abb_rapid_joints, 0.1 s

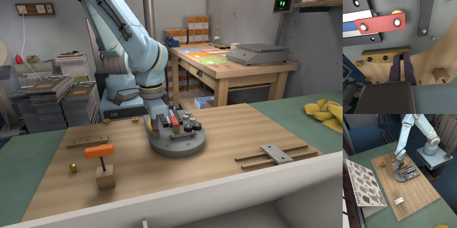R joints 15 38 37 110 -46 51 -68, 526 98 76, 0 0 -100, 100 10 0, 8. Torso joints 506. Camera 1021 46 349, -88 19 -44, 23 97 -4
MoveAbsJ [15.1,37.6,37.4,110.1,-45.6,50.6,-68.1], vmax, fine, tool0;
g_MoveTo 7.6;
Set_torso [506.3];

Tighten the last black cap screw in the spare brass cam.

MoveAbsJ [10.4,35.8,30.8,109.9,-39.1,48.3,-43.8], vmax, fine, tool0;
g_MoveTo 0.0;
